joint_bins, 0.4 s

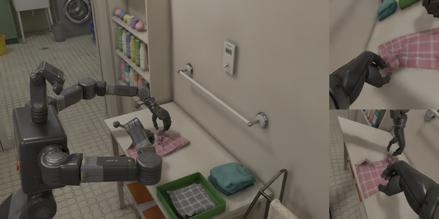R joints 93 25 -91 107 58 -58 50, 489 51 823, -2 8 -100, 75 66 4, 22, tips 15 28 125, 21 66 125, 4 66 125, -12 66 121, -28 67 109. L joints 95 36 -96 60 114 -50 -41, 664 200 787, 0 0 -100, -58 82 0, 29, tips 15 -26 124, 21 -68 125, 4 -71 125, -12 -70 121, -28 -72 109. Torso joints 185. Base. Camera 1 -1249 1841, 37 78 -50, 90 -44 -2

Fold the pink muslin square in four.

128 128 128 128 128 128 128 59 128 128 128 128 128 128 128 128 128 128 128 128 128 128 128 128 127 121 127 134 134 124 68 128 131 128 128 126 128 128 129 128 128 128 128 128 128 128 128 128 128 128
